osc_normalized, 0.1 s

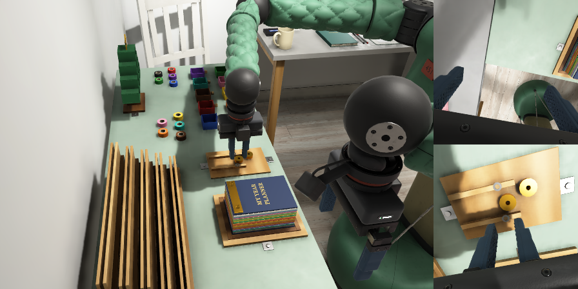R 763 30 50, 0 0 -100, -100 8 0, 24. L 745 478 256, -1 0 -100, -8 -100 0, 110. Camera 1006 752 684, -19 -76 -62, -97 24 1

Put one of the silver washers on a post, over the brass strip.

[0.003, 0.000, -0.018, 0.000, 0.000, 0.000, 0.56, 0.000, 0.000, 0.000, 0.000, 0.000, 0.000, -1.00]
